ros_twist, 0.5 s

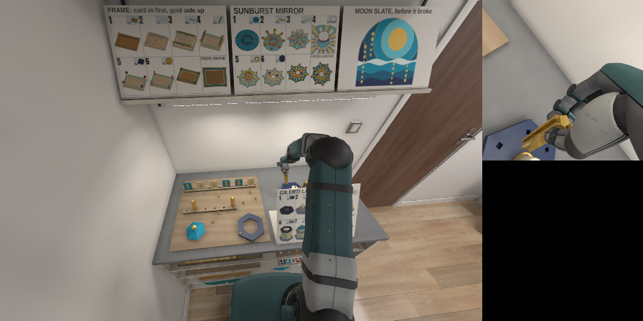R 677 -83 1013, -18 -18 -97, 97 14 -21, 4, tips 16 38 123, 24 57 125, 6 56 125. Base. Camera 23 173 1706, 74 1 -68, 1 -100 0

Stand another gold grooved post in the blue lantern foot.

twist: {linear: {x: 0.064, y: -0.166, z: -0.096}, angular: {x: 0.35, y: -0.41, z: -0.95}}
gripper: {position: 0.000}
thumb: {thumb_x: 0.000, thumb_y: 0.000, thumb_z: 0.000}
index: {index_x: 0.000, index_y: 0.000, index_z: 0.000}
middle: {middle_x: 0.000, middle_y: 0.000, middle_z: 0.000}
cmd_vel: {linear: {x: 0.000, y: 0.000}, angular: {z: 0.000}}
